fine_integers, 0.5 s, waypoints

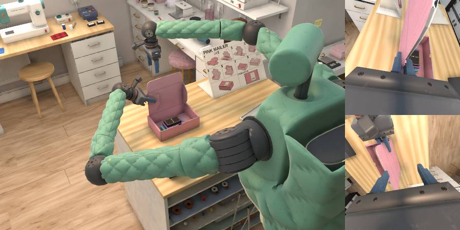R 906 138 331, 0 -1 -100, 100 -1 0, 77. L 846 182 169, -2 -82 -57, -100 4 -1, 8. Base. Camera -520 751 1251, 70 -35 -63, -48 -88 -4
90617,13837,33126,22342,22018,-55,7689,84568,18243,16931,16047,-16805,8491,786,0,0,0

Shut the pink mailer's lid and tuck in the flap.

86624,13723,27879,22075,22391,-11,7689,83834,18247,16888,15908,-17395,9274,4,-5,-5,-3
